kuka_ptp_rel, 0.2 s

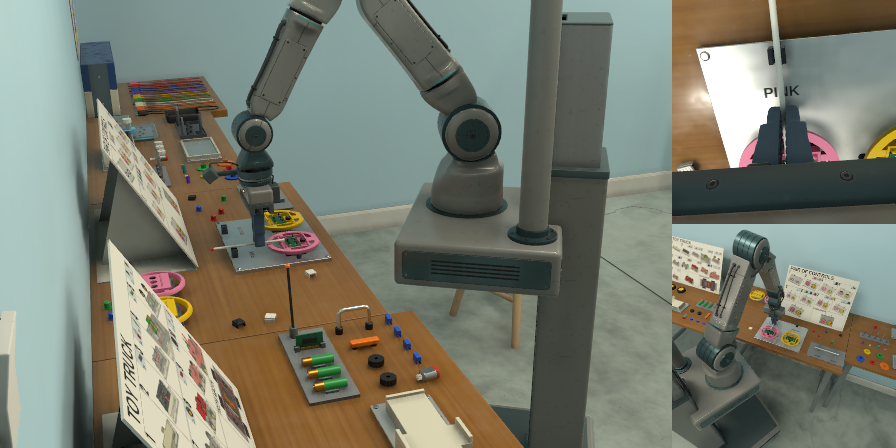R joints -13 31 10 121 -10 29 1, 454 160 38, 0 1 -100, 51 -86 0, 3. Torso joints 471. Base. Camera -95 1601 674, 24 -90 -37, -97 -25 -3

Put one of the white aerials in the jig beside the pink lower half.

PTP_REL {A1 -0.18, A2 0.64, A3 -0.21, A4 0.01, A5 -0.18, A6 -0.66, A7 0.16}
GRIP(0.1)
